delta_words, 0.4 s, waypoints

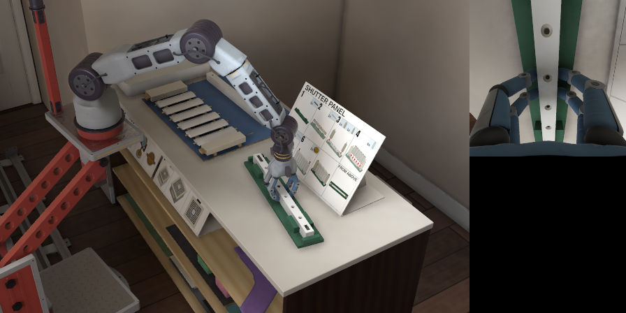R 150 1370 1692, 0 100 0, 94 0 35, 26, tips 19 -21 146, 18 21 146, -18 21 146, -18 -21 146. Base. Camera 1404, 0 58 81, 100 0 0

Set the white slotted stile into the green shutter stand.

R left 2 up 28 away 3 tipaway 0 open 25t499486501i500514500m500514500r500486501 B500500500
